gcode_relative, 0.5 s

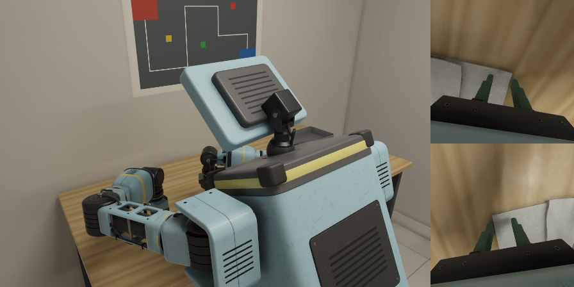R 572 -97 35, -7 -1 -100, -99 -13 7, 38. L 552 164 34, -7 -1 -100, 99 12 -8, 39. Base. Camera -377 532 779, 76 -52 -39, -57 -82 -2

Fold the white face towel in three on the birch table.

T1 G91 G1 X2.5 Y0.2 Z-8.4
T2 G91 G1 X2.8 Y-0.7 Z-8.8
